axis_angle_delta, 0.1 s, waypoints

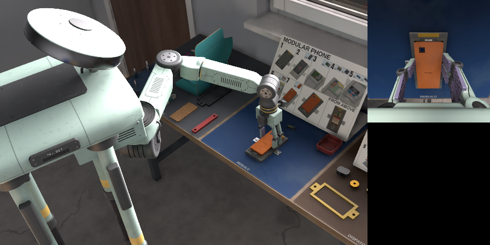R 725 34 36, 1 0 -100, 26 -97 1, 58. Base. Camera -11 -1054 1315, 26 70 -66, 89 -45 -13

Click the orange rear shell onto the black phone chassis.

position: 0.0 0.0 0.2; rotation: 0.49 0.64 0.60 0.6; gripper: 4.9
base: -0.1 0.0 0.0
